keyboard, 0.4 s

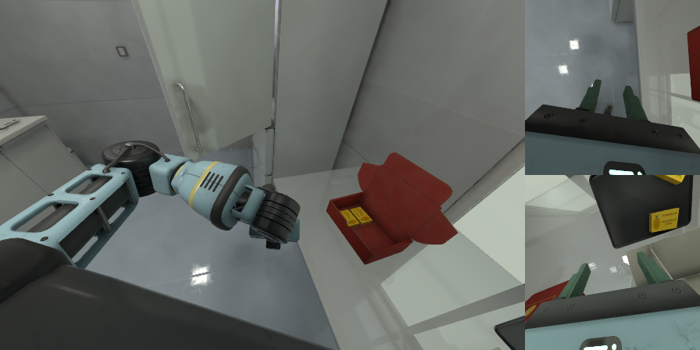R 620 421 89, 2 100 1, 8 1 -100, 85. L 31 450 269, 3 92 39, 99 1 -10, 41. Base. Head 14 40. Camera 594, 0 65 76, 100 0 0

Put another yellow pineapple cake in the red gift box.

R> d71 f35 s57 k1 e13 l6
